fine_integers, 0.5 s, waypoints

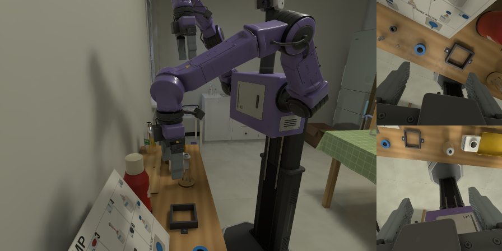R 436 30 577, -8 2 -100, 1 -100 -2, 94. L 574 286 293, 0 0 -100, 0 -100 0, 94. Base. Camera 694 763 564, -32 -90 -31, -94 34 -1
43600,3001,57656,-31200,-147,1307,9400,57425,28587,29317,31392,-40,14,9400,0,0,0

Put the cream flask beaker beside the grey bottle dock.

55719,4641,41138,-30183,-3570,-1519,9400,57439,28594,29358,31395,-38,8,9400,5,0,0
